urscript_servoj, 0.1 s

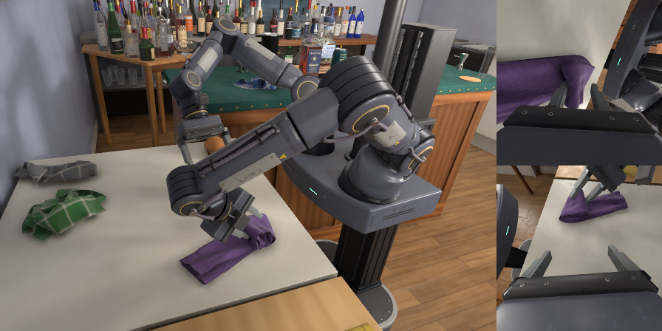R joints 31 52 57 99 -24 51 -70, 453 -27 888, -12 66 -74, 98 17 0, 110. L joints 10 55 12 75 -11 93 -58, 431 171 827, -67 -23 -71, -67 -23 70, 44. Torso joints 443. Base. Camera 685 681 1301, -37 -79 -49, -91 40 4
servoj([0.5494, 0.8996, 0.9905, 1.7273, -0.4172, 0.8953, -1.2212]) # right
rq_move(0) # right
servoj([0.1672, 0.9604, 0.2164, 1.3008, -0.1880, 1.6301, -1.0189]) # left
rq_move(152) # left
set_torso([0.443])
set_base([0.000, 0.000, 0.0000])

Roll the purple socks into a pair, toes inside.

servoj([0.1655, 0.9555, 0.2176, 1.3033, -0.1857, 1.6337, -1.0164]) # left
